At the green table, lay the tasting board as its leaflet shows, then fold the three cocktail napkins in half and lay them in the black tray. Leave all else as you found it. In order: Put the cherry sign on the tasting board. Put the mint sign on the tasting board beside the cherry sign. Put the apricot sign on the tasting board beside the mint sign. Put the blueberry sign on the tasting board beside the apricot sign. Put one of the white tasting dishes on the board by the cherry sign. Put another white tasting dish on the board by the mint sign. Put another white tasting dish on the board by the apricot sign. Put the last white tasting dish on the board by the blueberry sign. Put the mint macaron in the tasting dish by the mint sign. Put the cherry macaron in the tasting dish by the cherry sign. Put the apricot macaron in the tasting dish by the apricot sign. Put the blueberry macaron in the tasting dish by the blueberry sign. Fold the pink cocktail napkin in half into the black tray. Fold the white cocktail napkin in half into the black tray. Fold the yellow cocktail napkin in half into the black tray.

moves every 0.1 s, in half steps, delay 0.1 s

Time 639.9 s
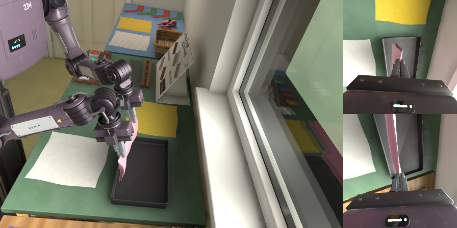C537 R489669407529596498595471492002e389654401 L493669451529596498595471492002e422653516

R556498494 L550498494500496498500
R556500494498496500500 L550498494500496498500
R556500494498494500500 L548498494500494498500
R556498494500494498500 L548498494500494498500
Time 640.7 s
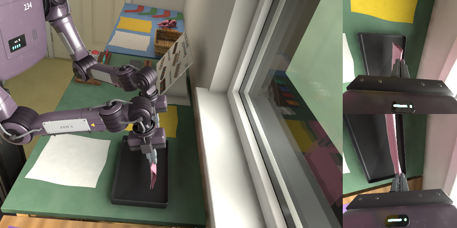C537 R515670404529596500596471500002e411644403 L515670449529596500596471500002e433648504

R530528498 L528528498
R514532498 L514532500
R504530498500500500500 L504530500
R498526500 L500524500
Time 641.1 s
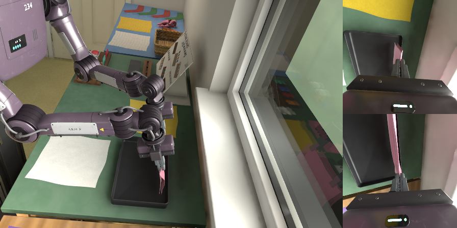C537 R522678403529596500596471501002e416641402 L521678448530595500595470501002e434647502

R498516500 L500518500
R498510500 L498510502
hold
hold
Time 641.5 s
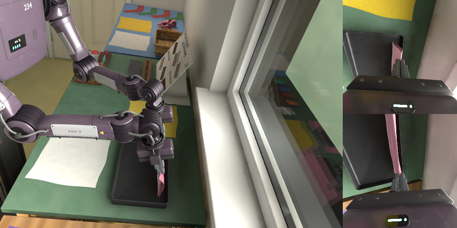C537 R522681403529596500596471501002e415641402 L521681448530595500595470501002e434647502

hold
hold
hold
L498496500
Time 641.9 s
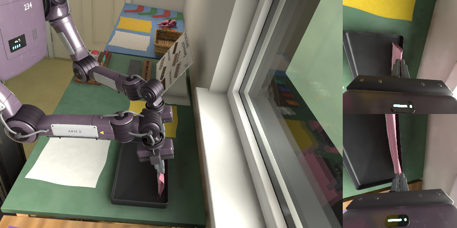C537 R522680403529596500596471501002e415641402 L521681448530595500595470501002e434647502

hold
hold
hold
hold
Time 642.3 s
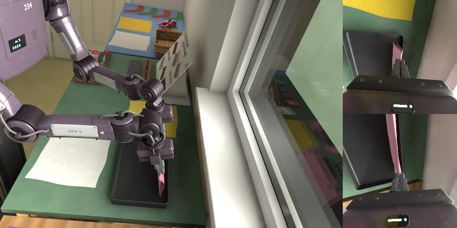C537 R522680403529596500596471501002e415641402 L521680448530595500595470501002e434647502

hold
hold
hold
hold
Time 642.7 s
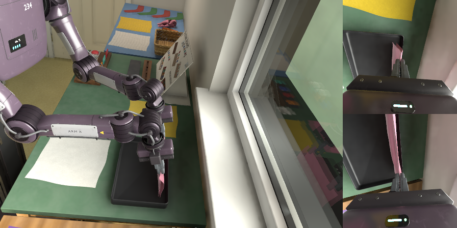C537 R522680403529596500596471501002e415641402 L521680448530595500595470501002e434647502

hold
R496502500 L496502502
R494506500 L494506502
R490508500 L492508500
R488508500 L490508500
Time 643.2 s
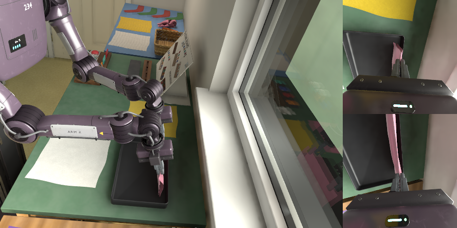C537 R521682403529596500596471501002e415641402 L521681448530595500595470501002e433647502

R484508500500500498500 L484510500
R482510500 L480510500
R478512500500500498500 L478510500500500498500
R478510500500500496500 L478510500500500496500
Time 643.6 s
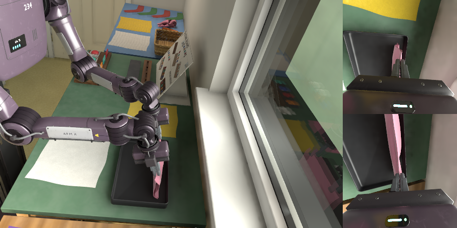C537 R518684403530595500595470501002e412644402 L517684448530595500595470501002e431649503

R478510500500500496500 L478510500500500496500
R478512500500500496500 L480512500500500496500
R480514500500500494500 L482514500500500494500
R480516500500500494500 L480516500500500494500
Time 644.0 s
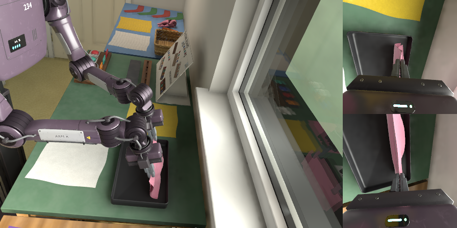C537 R514687403533594500594467501002e406647402 L513687448533594500594467501002e428650507

R482514500500500494500 L482514502500498494500
R484514498 L484512500500500496500
R486512498500500496500 L486512500500500496500
R488510500500500496500 L488510500
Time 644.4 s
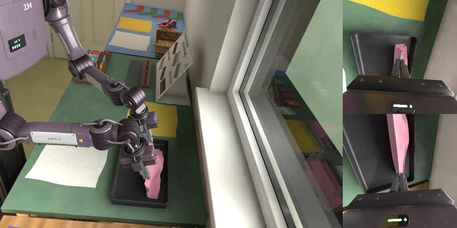C537 R510690403537593500593463501002e400650401 L510690448537593500593463501002e426651511

R490506502 L490506502500500496500
R492504500500500498500 L492504502
hold
hold
